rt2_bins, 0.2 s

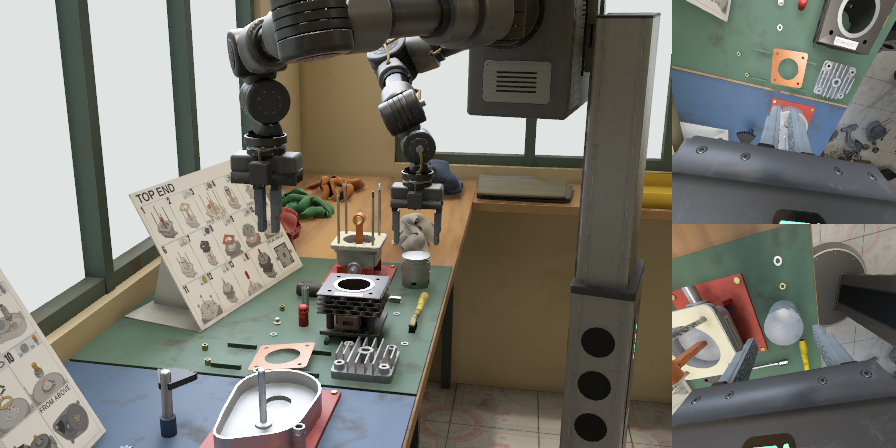R 295 -28 916, 0 0 -100, -98 -22 0, 77. L 386 456 1068, 0 0 -100, -98 -21 0, 12. Base. Camera -261 1545 1435, 41 -87 -28, -90 -43 -1

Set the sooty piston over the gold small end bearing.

0 128 128 114 128 128 129 77 128 128 128 128 128 128 227 128 128 128
